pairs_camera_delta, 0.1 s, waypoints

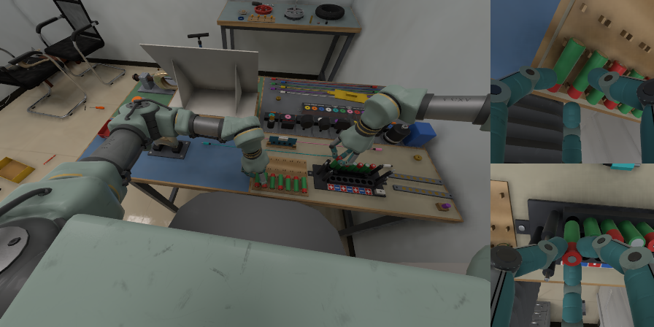R 352 -22 609, 0 52 86, 84 47 -28, 12, tips 0 -14 146, 12 6 146, -13 8 146. L 53 44 627, 20 53 82, 61 -73 32, 33, tips 0 25 147, 21 -12 146, -21 -13 146. Base. Camera 615, 0 -51 -86

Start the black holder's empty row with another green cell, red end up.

R: position x=+0 y=+1 z=+2 grip=-12 thumb thumb_x=+0 thumb_y=+16 thumb_z=-9 index index_x=-19 index_y=-11 index_z=-12 middle middle_x=+19 middle_y=-11 middle_z=-13 | L: position x=+0 y=+3 z=+5 rotation rx=+0.0 ry=+0.0 rz=-0.1 grip=+1 thumb thumb_x=+0 thumb_y=+0 thumb_z=+0 index index_x=+1 index_y=+1 index_z=+0 middle middle_x=+0 middle_y=+0 middle_z=+0 | base forward=+0 left=+0 turn_left=+0.0
